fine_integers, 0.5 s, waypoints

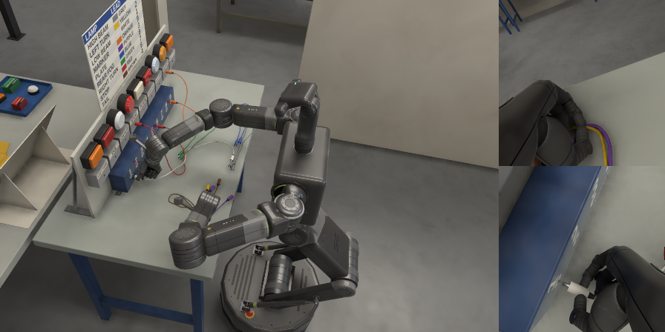R 632 17 37, 37 55 -75, 4 -82 -58, 2, tips 18 34 106, 19 57 108, 7 46 63, -11 43 55, -22 43 50. L 372 266 -4, 34 3 -94, 9 -100 0, 0, tips 18 -38 106, 19 -51 108, 7 -45 62, -10 -43 56, -22 -42 51. Base. Camera 72 984 1299, 8 -68 -73, -98 -20 8
63211,1694,3747,-24817,1074,-4894,223,1786,3418,10584,1922,5726,10773,669,4556,6255,-1055,4338,5494,-2232,4256,5021,37160,26573,-409,-30729,-1371,-5458,0,1782,-3787,10611,1929,-5087,10814,651,-4532,6245,-995,-4279,5596,-2184,-4152,5069,0,0,0

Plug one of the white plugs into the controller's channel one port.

64336,1694,3784,-24820,1079,-4940,0,1998,4294,10212,2053,4796,10225,671,4554,6264,-1079,4365,5471,-2185,4255,5012,37178,26619,-557,-30722,-1371,-5471,0,2102,-6156,8886,2406,-2939,8896,650,-4458,6318,-1035,-4237,5602,-2111,-4069,5130,0,-3,2
